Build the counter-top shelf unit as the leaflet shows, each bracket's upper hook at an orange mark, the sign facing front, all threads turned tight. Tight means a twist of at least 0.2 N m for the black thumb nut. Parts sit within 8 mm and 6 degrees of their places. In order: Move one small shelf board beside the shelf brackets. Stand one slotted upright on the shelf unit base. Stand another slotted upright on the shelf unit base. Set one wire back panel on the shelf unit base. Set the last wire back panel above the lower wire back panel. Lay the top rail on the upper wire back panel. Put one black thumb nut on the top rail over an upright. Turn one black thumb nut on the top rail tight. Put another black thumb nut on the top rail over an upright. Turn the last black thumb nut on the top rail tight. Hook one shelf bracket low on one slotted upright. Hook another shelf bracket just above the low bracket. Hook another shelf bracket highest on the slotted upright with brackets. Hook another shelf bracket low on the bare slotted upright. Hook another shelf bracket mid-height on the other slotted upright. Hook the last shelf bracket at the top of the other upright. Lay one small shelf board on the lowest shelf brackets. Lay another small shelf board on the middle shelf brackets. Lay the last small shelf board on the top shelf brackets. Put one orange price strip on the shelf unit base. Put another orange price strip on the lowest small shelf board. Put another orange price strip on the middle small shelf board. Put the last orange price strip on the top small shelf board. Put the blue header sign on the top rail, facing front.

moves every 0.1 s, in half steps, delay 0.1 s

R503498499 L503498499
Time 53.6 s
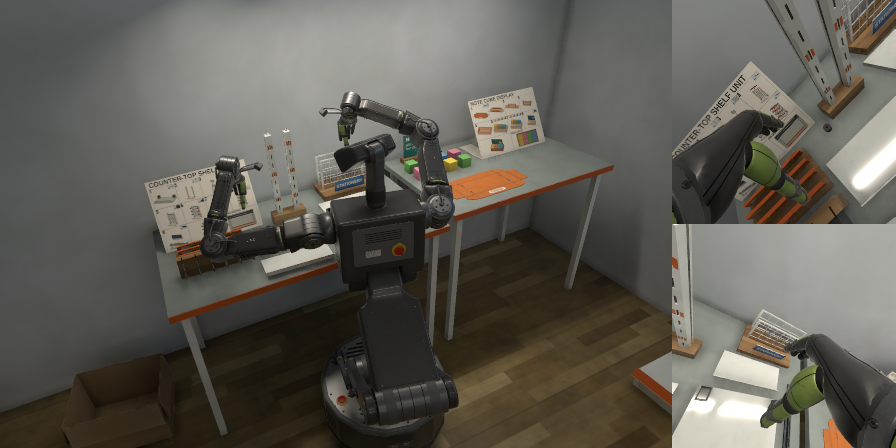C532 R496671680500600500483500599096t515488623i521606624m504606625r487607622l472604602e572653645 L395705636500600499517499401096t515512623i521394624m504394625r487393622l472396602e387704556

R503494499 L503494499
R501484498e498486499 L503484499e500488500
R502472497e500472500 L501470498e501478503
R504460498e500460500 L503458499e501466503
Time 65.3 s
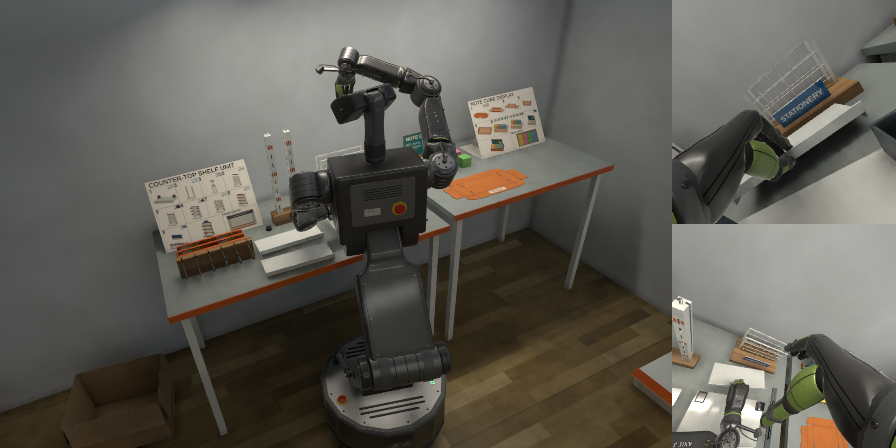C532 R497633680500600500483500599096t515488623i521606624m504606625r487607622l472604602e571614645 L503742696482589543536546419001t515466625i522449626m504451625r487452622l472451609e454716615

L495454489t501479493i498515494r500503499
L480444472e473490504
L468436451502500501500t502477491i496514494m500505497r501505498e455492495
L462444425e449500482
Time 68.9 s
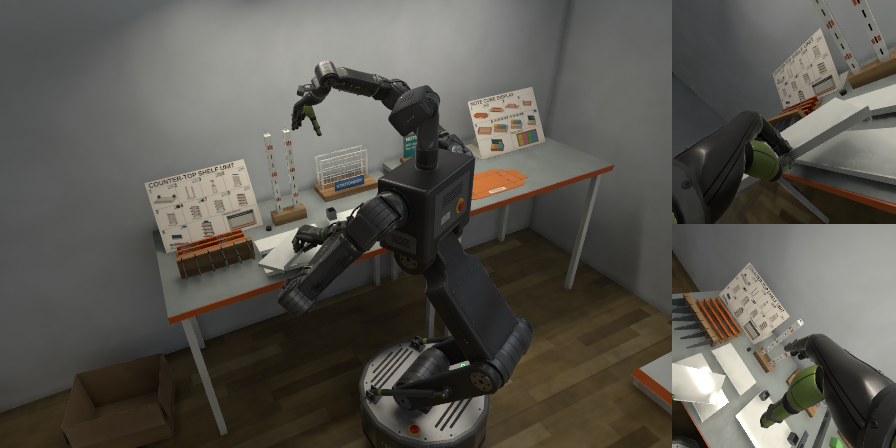C532 R465632620500600500422500563096t515488623i521606624m504606625r487607622l472604602e544614643 L456726577456587523578549461000t515466624i522451625m505452625r487451621l472451609e462708488

Lt503477491i498515493 B492493523
Li493514493m500504498l501501500 B496497511
hold
Lt504476491i498510495
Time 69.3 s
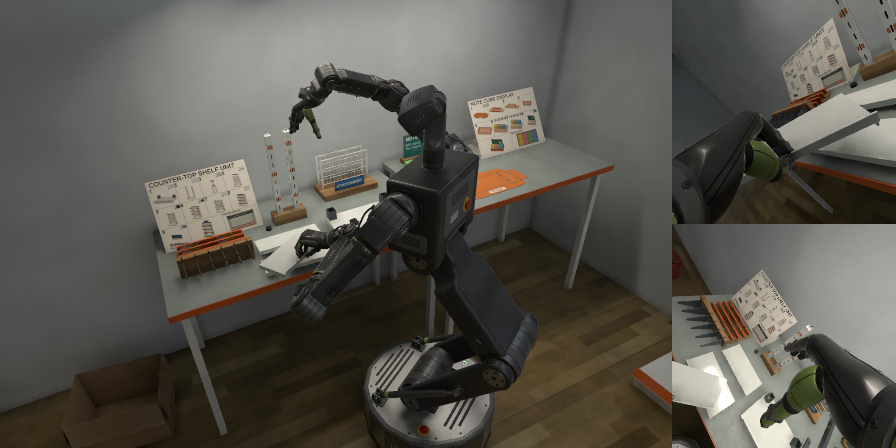C532 R464632615500600500419500559096t515488623i521606624m504606625r487607622l472604602e542614642 L458726572455587521579549465000t514466624i521453625m504452625r487450622l473451609e467708484

hold
hold
hold
L481502490500506502500
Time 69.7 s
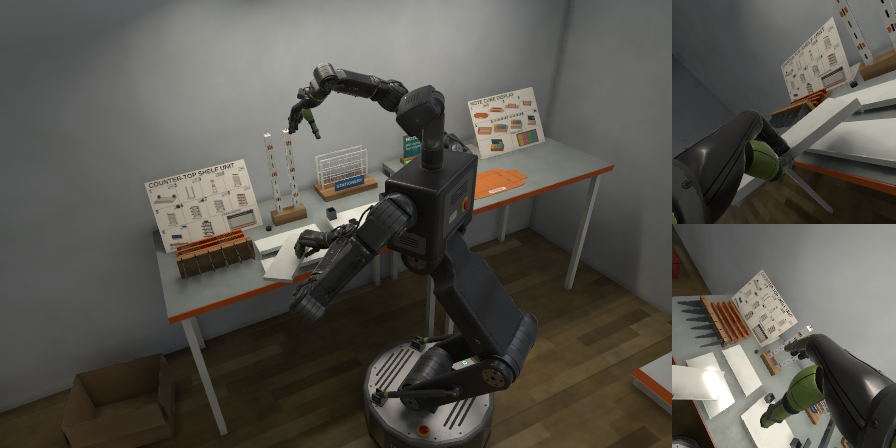C532 R464633615500600500420500559096t515488623i521606624m504606625r487607622l472604602e543614642 L457726572456587521579549464000t515465624i517449625m504452625r488452621l473452609e467708484

L453508479500514502500
L427512464500522502500
L412512451502526502500
L406508442502530502500i503516494m500505497
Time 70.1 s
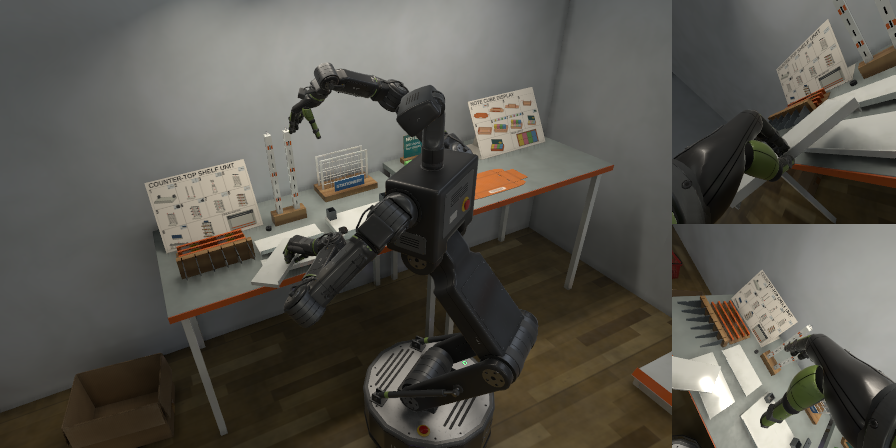C532 R464633615500600500420500559096t515488623i521606624m504606625r487607622l472604602e543614642 L440730564459587529572550452000t515465624i517449625m504452625r488452621l473452609e466692466

R504498501 L407502437503532504500
L409500435503532504500
L413500436502530502500t503478492i503518493r500500501
L426498448502526502500
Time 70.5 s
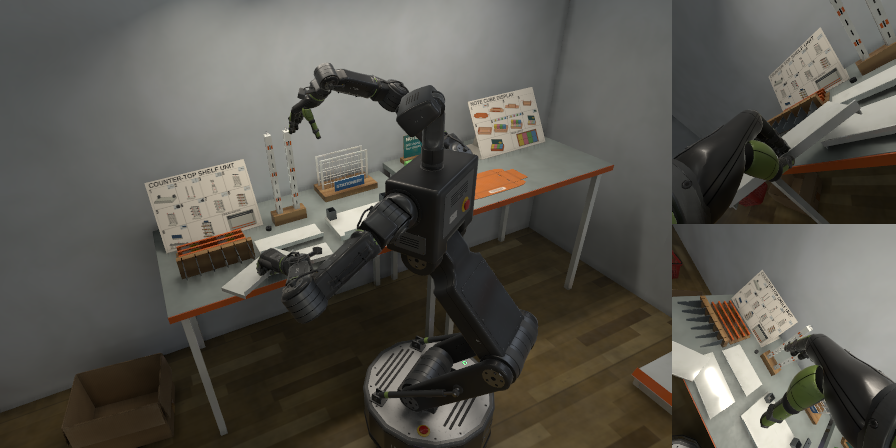C532 R464633615500600500420500559096t515488623i521606624m504606625r487607622l472604602e543614642 L423732553465586538560552439000t515465624i517449626m504452625r488452621l473452609e470672452

L441498461500522502500
L449498472500518502500t502478492i501517493r500503499
L453498479500516502500
L456500487500514502500
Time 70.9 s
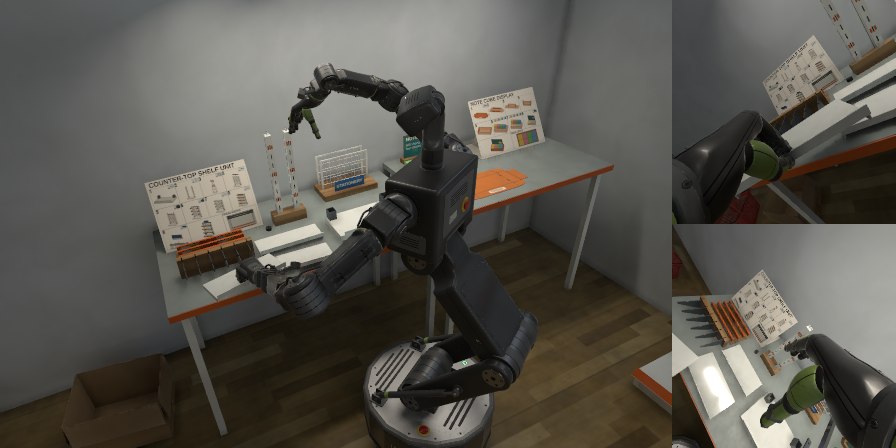C532 R464633615500600500420500559096t515488623i521606624m504606625r487607622l472604602e543614642 L411732547470585543550552431000t515466624i521451625m504452625r487452622l473452609e472671450

L459504490500512502500
L459504490500512502500t502477491i498514494r501504498e515580515
L457500491503512504500e507566523
L454504495503514504500e496566538
